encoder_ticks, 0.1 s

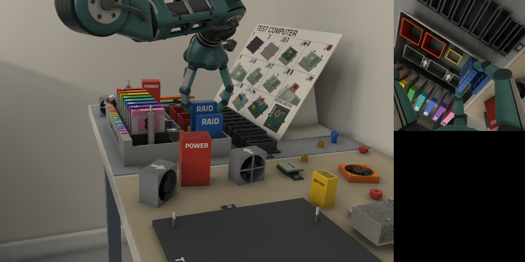R joints -25 6 92 48 -80 107, 372 254 108, -1 19 -98, 12 -97 -19, 115, tips 0 -116 131, 36 21 155, -35 20 154. Torso joints 825. Base. Camera 161 -608 331, 22 92 -32, 98 -22 3
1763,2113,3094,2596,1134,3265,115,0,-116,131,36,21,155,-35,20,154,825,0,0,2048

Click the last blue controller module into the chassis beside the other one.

1763,2114,3075,2598,1146,3252,100,0,-116,132,19,10,151,-19,11,150,825,0,0,2048
